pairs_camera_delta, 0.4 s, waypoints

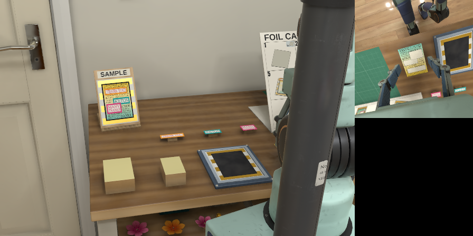R 303 55 1005, 0 90 43, -98 9 -18, 88. Camera 1355, 0 -90 -43

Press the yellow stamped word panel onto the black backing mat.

position x=+0 y=+20 z=+10 rotation rx=-0.1 ry=+0.0 rz=+0.0
